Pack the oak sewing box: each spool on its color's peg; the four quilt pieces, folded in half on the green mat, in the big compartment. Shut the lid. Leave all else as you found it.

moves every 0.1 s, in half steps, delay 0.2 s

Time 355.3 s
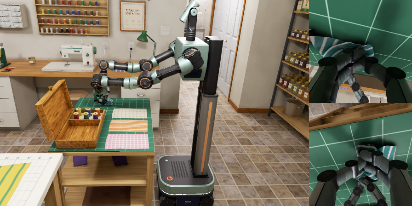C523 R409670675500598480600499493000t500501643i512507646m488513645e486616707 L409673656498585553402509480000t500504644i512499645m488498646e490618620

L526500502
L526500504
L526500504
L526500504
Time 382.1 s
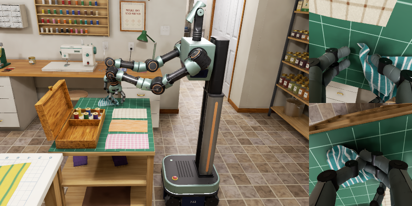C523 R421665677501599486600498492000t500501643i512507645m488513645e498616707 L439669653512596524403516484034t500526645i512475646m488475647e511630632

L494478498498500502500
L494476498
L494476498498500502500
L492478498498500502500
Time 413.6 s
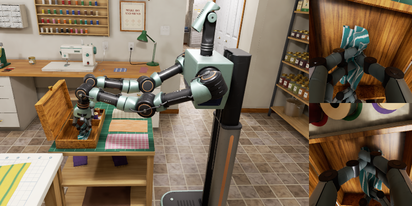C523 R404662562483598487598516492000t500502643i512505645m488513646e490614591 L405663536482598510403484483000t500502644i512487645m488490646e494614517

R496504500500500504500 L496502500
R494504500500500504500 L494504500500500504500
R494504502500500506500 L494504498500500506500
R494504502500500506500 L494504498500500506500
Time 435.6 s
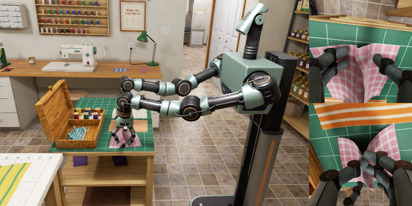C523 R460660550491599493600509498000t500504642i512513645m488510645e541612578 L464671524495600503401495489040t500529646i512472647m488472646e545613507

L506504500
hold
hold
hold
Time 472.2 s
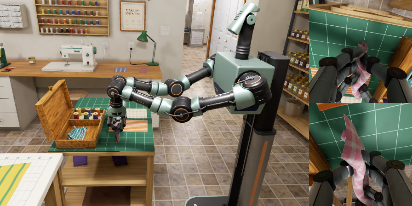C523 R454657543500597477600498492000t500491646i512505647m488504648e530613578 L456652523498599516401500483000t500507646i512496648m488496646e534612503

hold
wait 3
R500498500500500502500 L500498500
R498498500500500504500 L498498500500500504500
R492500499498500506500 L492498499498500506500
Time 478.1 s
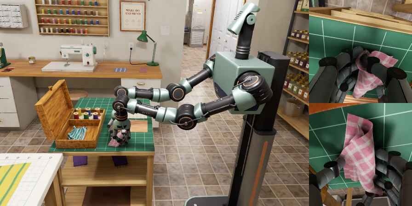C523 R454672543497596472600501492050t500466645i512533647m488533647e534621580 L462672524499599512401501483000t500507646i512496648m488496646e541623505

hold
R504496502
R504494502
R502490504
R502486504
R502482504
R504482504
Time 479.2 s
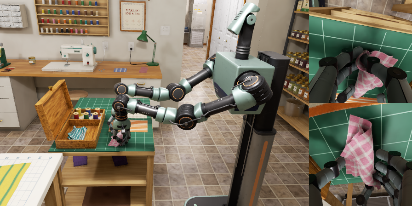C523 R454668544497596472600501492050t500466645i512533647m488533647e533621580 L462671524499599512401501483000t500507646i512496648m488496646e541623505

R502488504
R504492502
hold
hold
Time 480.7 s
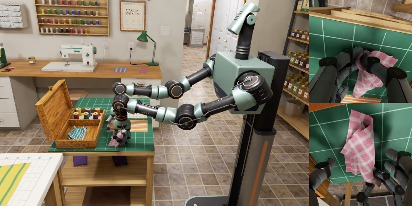C523 R454668542500596472600498494083t500449646i512549647m488549647e531616580 L462671524499599512401501483000t500507646i512496648m488496646e541623505

R504516500
R504514502
R506512502
R506508500
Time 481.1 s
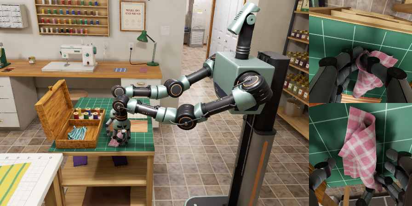C523 R454671541501596472600498495083t500449646i512549647m488549647e530615580 L462671524499599512401501483000t500507646i512496648m488496646e541623505

R506504500
hold
R508498503500500498500
R514498503502498496500i500501500
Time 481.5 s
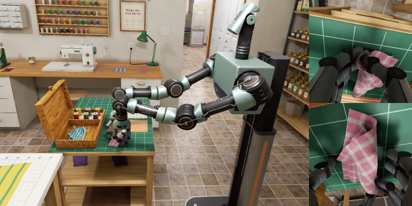C523 R454674541501596472600498495083t500449646i512549647m488549647e530615580 L462671524499599512401501483000t500507646i512496648m488496646e541623505

R518496503502498496500
R520494503502498494500
R522494505503498492500
R524492506503496492500
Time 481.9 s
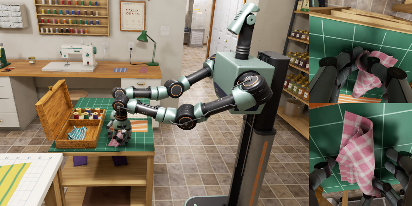C523 R456674542503596473600496496083t500449646i512550647m488549647e531616580 L462672524499599512401501483000t500507646i512496648m488496646e541623505

R524494506501496492500
R522494505501496492500
R522494505503498492500
R524494506503498492500
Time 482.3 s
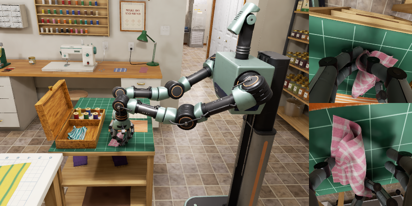C523 R460673543509596475599490498084t500449646i512550647m488549647e531617579 L462671524499599512401501483000t500507646i512496648m488496646e541623505

R524494506502496494500
R522494505502496494500
R522494503503496492500
R522494505503498492500
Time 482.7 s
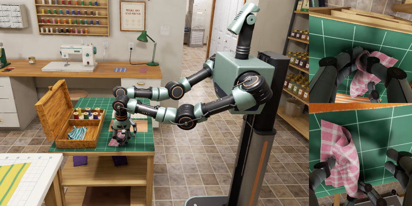C523 R464672544515596476599485500084t500449646i512550647m488549647e532619579 L462671524499599512401501483000t500507646i512496648m488496646e541623505

R522494505503498492500
R520496505503498492500
R518494503500496494500
R514496503500498496500
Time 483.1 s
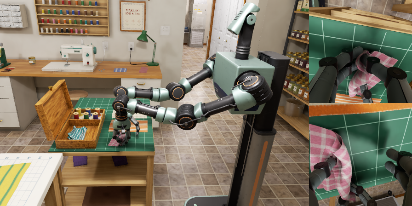C523 R468671545521595479598479501084t500449646i512550647m488549647e533620579 L462672524499599512401501483000t500507646i512496648m488496646e541623505

R510496503
hold
R506498500
hold
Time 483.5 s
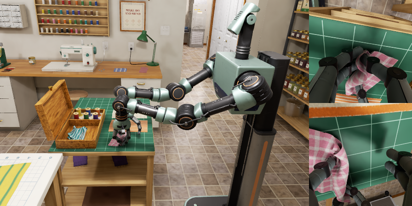C523 R470671545524595479597476503084t500449646i512550647m488549647e533620579 L462671524499599512401501483000t500507646i512496648m488496646e541623505

hold
R506496502500498496500t500502500i500498500m500499500
R508496505t500511500i500490500m500491500
R508496505500498494500t500512500i500488500m500489500
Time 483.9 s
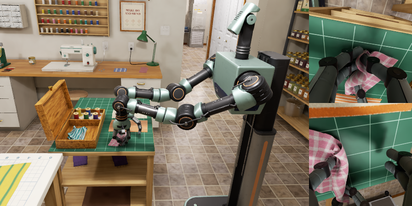C523 R471671545524595479597476503084t500449646i512550647m488549647e534621579 L462671524499599512401501483000t500507646i512496648m488496646e541623505

R510496505500498494500t500510500i500488500m500489500
R510496505500498496500i500488500m500488500
R510498505500498496500t500504500i500495500m500495500
R510496505502496494500t500504500i500495500m500495500
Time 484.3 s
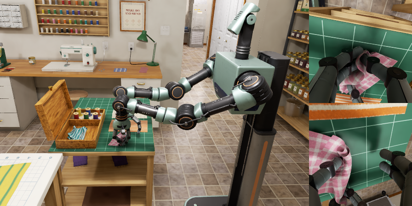C523 R472670546529594480596472504061t500460646i512538647m488538647e532619579 L462671524499599512401501483000t500507646i512496648m488496646e541623505

R510496505502496494500t500505500m500497500
R510498505500498494500t500505500
R510496505i500497499m500497499
R510496505500498496500i500499500m500499500
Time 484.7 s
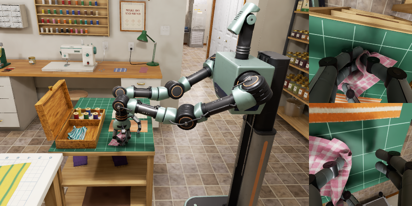C523 R473670547533593482594468506050t500465646i512532647m488532647e531617580 L462671524499599512401501483000t500507646i512496648m488496646e541623505

R512498505500498494500
R510496505500498494500
R512498505500498494500
R514496505500498496500
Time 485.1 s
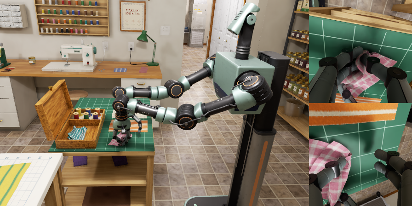C523 R475670548536591482593464507046t500468646i512531647m488531647e531616580 L462671524499599512401501483000t500507646i512496648m488496646e541623505

R516496505500498496500
R512496503
hold
hold
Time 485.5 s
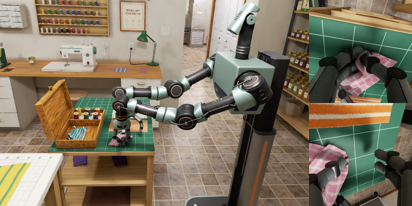C523 R477670549540590483592461508046t500468646i512531647m488531647e531616580 L462671524499599512401501483000t500507646i512496648m488496646e541623505

hold
R504494500
R502492498498500502500
R500488496496502504500
R496482496496504506500
R492480495493506508500
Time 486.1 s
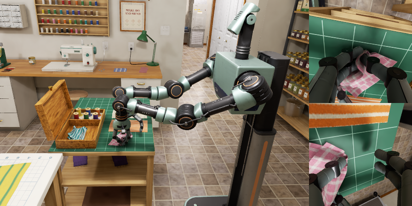C523 R477669549540590482592461509046t500468646i512531647m488531647e531617580 L462672524499599512401501483000t500507646i512496648m488496646e541623505

R490480495491506509500
R488484495491508511500
R488484497493508514500
R488488497493508514500
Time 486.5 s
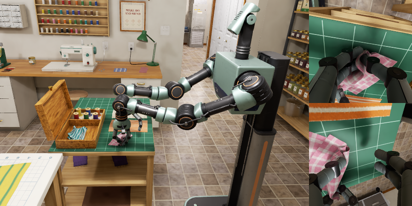C523 R474666547534591477594467507046t500468646i512531647m488531647e532619581 L462671524499599512401501483000t500507646i512496648m488496646e541623505

R488490495493508512500
R490492497495506508500
R496496498498502504500
hold
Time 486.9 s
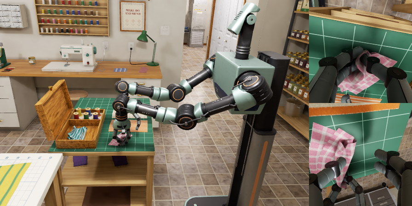C523 R471663546524592470597476503046t500468646i512531647m488531647e534623581 L462671524499599512401501483000t500507646i512496648m488496646e541623505

R502498500
hold
hold
hold
hold
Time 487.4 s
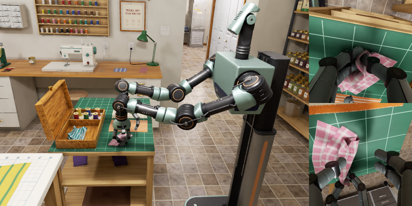C523 R470663546522592469597477502046t500468646i512531647m488531647e534623582 L462671524499599512401501483000t500507646i512496648m488496646e541623505

hold
R502498498
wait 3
R504498502500502500500t500492500i500508500m500508500
R504498502502504500500t500484500i500517500m500516500
R506500502504506500500t500482500i500518500m500518500
R508500503504506500500
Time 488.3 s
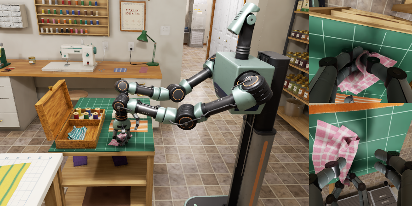C523 R470663546522592469597477502049t500466646i512532647m488532647e534623582 L462671524499599512401501483000t500507646i512496648m488496646e541623505

R510502505506508498500
R510500507506510498500
R510502507508510499500
R510504505508510499500i500501500
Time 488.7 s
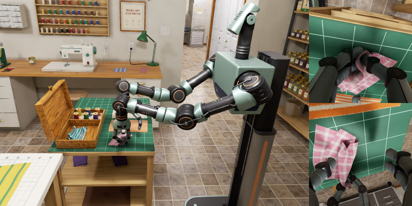C523 R471664547521593471597477496083t500449646i512549647m488549647e535624581 L462671524499599512401501483000t500507646i512496648m488496646e541623505

R510504505506510498500
R508506505506510498500
R508508503504506498500
R508512503
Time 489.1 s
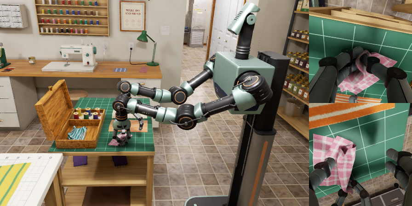C523 R472665548520595474596476487084t500449646i512550647m488550647e537626580 L462671524499599512401501483000t500507646i512496648m488496646e541623505

R506514502
R504514502
R506512500
R506512500
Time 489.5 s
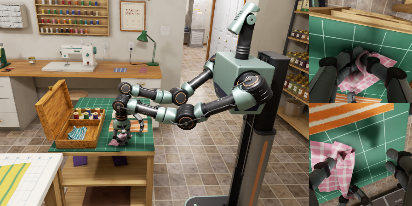C523 R473668549520595476596476484084t500449646i512550647m488550647e538628580 L462671524499599512401501483000t500507646i512496648m488496646e541623505

R504508500
R504504500
hold
hold
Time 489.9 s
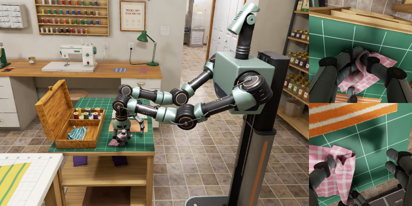C523 R474670549520595476596476484084t500449646i512550647m488550647e539629580 L462671524499599512401501483000t500507646i512496648m488496646e541623505

hold
R502498500
hold
R502500500
hold
R504500500
hold
R502500500
R496500502
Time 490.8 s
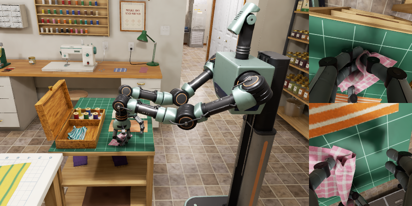C523 R474671549520595476596476484084t500449646i512550647m488550647e539629580 L462671524499599512401501483000t500507646i512496648m488496646e541623505

R494500504
R492500505
R492502505
R492502505t500497500
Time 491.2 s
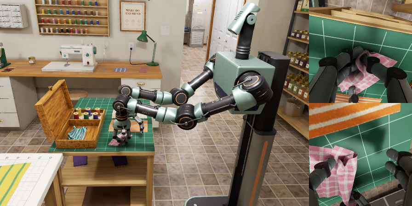C523 R473671549520595476596476484083t500450646i512550647m488550647e538628581 L462671524499599512401501483000t500507646i512496648m488496646e541623505

R492502505t500496500
R490502507t500494500
R490502507
R490502507t500493500
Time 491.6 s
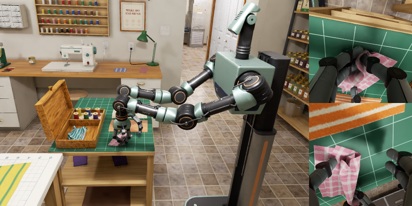C523 R471671550520595475596476484081t500452646i512550647m488550647e536626581 L462671524499599512401501483000t500507646i512496648m488496646e541623505

R492504505t500493499
R491504507t500492499
R491502507t500491499
R490502507t500491499
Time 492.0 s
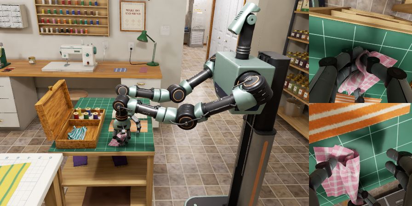C523 R469671551520595475596476484081t500452646i512550647m488550647e534624582 L462671524499599512401501483000t500507646i512496648m488496646e541623505

R494502506
Rt500492500
hold
hold
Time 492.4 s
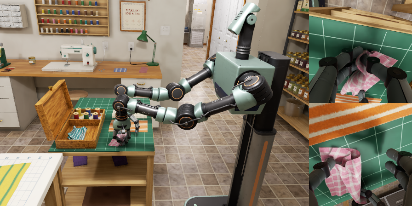C523 R466671551520595475596476485084t500449645i512550647m488550647e533622583 L462671524499599512401501483000t500507646i512496648m488496646e541623505

hold
R498500502500502500500t500503500i500495500m500496500
R494496500502502502500t500505500
R494496498502502502500t500505500
R494496494502502502500t500504500i500495500m500496500
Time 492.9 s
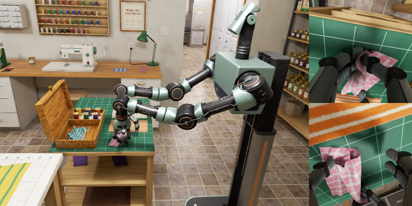C523 R466671551519595475596477484083t500449645i512548647m488548647e533622583 L462671524499599512401501483000t500507646i512496648m488496646e541623505

R497498490502502504500i500495500m500496500
R495498490t500502500i500495500m500496500
R495500492500502504500t500503500i500495500m500496500
R495500492t500503500i500495500m500495500
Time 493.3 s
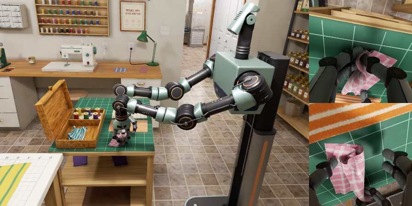C523 R464671550517596477596479482073t500453645i512542647m488544647e532620582 L462671524499599512401501483000t500507646i512496648m488496646e541623505

R497502492502502504500t500505500i500495500m500495500
R499500492502502504500t500505500i500495500m500495500
R500500496502502504500t500505500i500495500m500495500
R500500498502502502500t500505500i500495500m500495500
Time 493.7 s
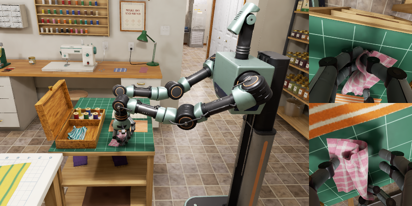C523 R462672548514596477596481481064t500457645i512537647m488539647e532619582 L462672524499599512401501483000t500507646i512496648m488496646e541623505

R498500500502502502500t500505500i500495500m500495500
R498498502500502504500t500505500i500495500m500494500
R498500502500502504500t500505500i500495500m500494500
R498500500502502504500t500505500i500495500m500494500
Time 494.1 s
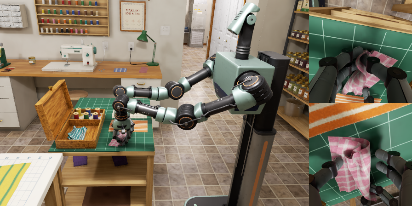C523 R461672548512597478596483479052t500463645i512531647m488533647e532618581 L462671524499599512401501483000t500507646i512496648m488496646e541623505

R498498500502502504500t500505500i500494500m500494500
R500498500502502504500t500505500i500494500m500494500
Rt500505500i500494500m500494500
R502498502500502502500t500505500i500494500m500494500
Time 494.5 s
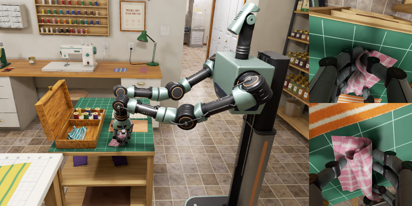C523 R460672548509597478597486478040t500469646i512525647m488526647e532619581 L462671524499599512401501483000t500507646i512496648m488496646e541623505

R502496502500500504500t500505500i500494500m500494500
R504496502500500504500t500505500i500494500m500494500
R504498500500500504500t500505500i500494500m500494500
Rt500505500i500494500m500494500
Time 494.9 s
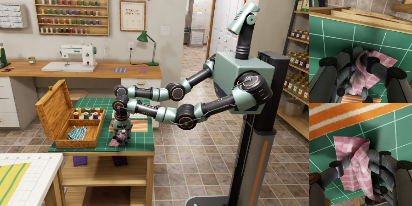C523 R460672548507597478597488477027t500475645i512518647m488519647e533621581 L462671524499599512401501483000t500507646i512496648m488496646e541623505

R502496500502500504500t500505500i500494500m500494500
R502494502t500505500i500494499m500493499
R504496502500500502500t500505500i500494499m500493499
R504496502500500504500t500505500i500494500m500494500
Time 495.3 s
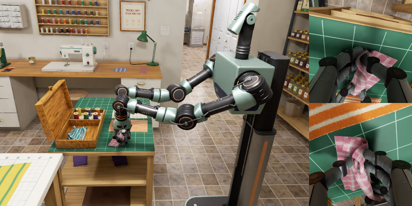C523 R460672548504598479597491477014t500481645i512512647m488513647e534622580 L462672524499599512401501483000t500507646i512496648m488496646e541623505

R504496502t500505500m500495500
R502494500t500505500i500495500m500495500
R502496500500500502500t500505500i500494500m500494500
Rt500505500m500494500
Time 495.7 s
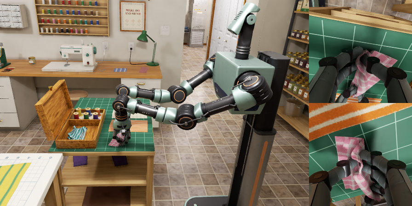C523 R460672549502598479597493477002t500487646i512506647m488506647e536624580 L462671524499599512401501483000t500507646i512496648m488496646e541623505

Rt500506499
Rt500507499
Rt500505498i500495498m500494498
Rt500510495i500491496m500490495
Rt500515493i500487494m500487493
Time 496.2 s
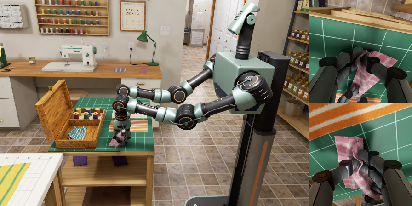C523 R460671549502598479597493477000t500490647i512503648m488503649e536624580 L462671524499599512401501483000t500507646i512496648m488496646e541623505

Rt500516492i500487493m500487493
hold
Ri500487494
hold
R502496502 L502494500
R500492502502498500500 L500492500
R500484500502498502500 L500486500
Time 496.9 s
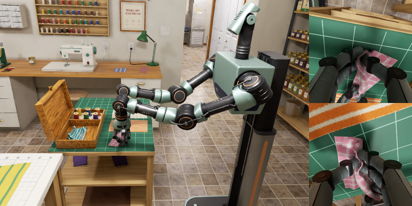C523 R460672549502598479597493477000t500490646i512503648m488503648e536624580 L462671524499599512401501483000t500507646i512496648m488496646e541623505

R498480500502496502500 L498482498
R498476500502496502500 L496476498
R496472502502496502500 L496476498498500500500
R494472502502496502500 L494476498
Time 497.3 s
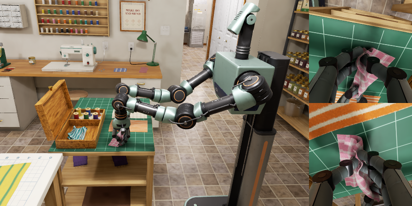C523 R459669549501598480597494478000t500490646i512502648m488503648e535623579 L461669524499599512401501483000t500507646i512496648m488496646e540622505

R494472502504496502500 L492474497
R492474501504494502500 L492474497
R492476499502494504500 L492476497498500500500
R490474501502496506500 L492476497498500504500
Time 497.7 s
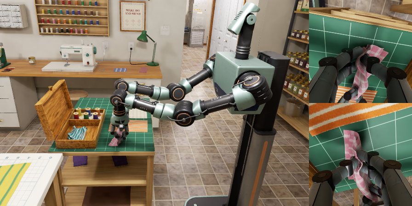C523 R457664549500598482598496481000t500490646i512502648m488503648e533620579 L459664524499599511401501483000t500507646i512496648m488496646e538618505

R490474501501496508500 L490476497497500508500
R490476501501496508500 L492478497497500508500
R488478501501498508500 L490478495497500508500
R486478501503498508500 L488478495497500510500
